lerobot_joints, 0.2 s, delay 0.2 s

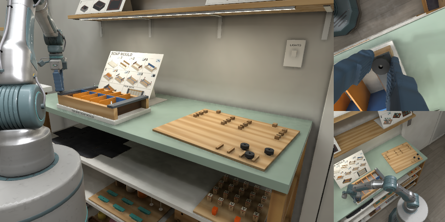R joints -34 29 92 0 59 88, 510 318 100, 0 0 -100, 81 58 0, 26. Torso joints 104. Base. Camera -398 -600 359, 89 34 -30, 35 -94 1
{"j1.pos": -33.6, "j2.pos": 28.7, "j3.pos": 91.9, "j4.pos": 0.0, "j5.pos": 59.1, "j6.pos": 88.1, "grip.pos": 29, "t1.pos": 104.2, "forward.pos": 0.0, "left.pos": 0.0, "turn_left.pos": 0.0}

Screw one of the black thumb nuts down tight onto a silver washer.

{"j1.pos": -32.6, "j2.pos": 28.3, "j3.pos": 92.9, "j4.pos": -0.4, "j5.pos": 58.8, "j6.pos": 140.1, "grip.pos": 0, "t1.pos": 104.1, "forward.pos": 0.0, "left.pos": 0.1, "turn_left.pos": 0.0}
